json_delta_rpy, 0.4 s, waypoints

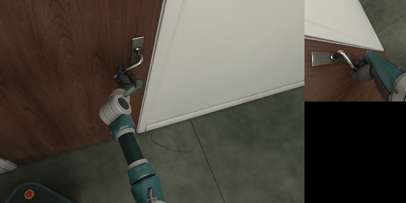R 652 -147 972, 66 73 -19, 44 -58 -69, 2, tips 16 37 124, 21 54 124, 4 54 125, -12 57 121, -28 55 109. Camera 217 -373 1786, 42 9 -90, 44 -89 12

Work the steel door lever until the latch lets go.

{"arm": {"position": {"x": -32.1, "y": -26.9, "z": -1.4}, "rotation": {"roll": 1.1, "pitch": 1.4, "yaw": -3.5}, "grip": 0.00, "thumb": {"thumb_x": -1.4, "thumb_y": -0.1, "thumb_z": 0.8}, "index": {"index_x": 0.7, "index_y": 3.2, "index_z": 1.7}, "middle": {"middle_x": 0.0, "middle_y": 2.9, "middle_z": 0.8}, "ring": {"ring_x": 0.0, "ring_y": 1.0, "ring_z": 0.0}, "little": {"little_x": 0.0, "little_y": 4.1, "little_z": 0.0}}}
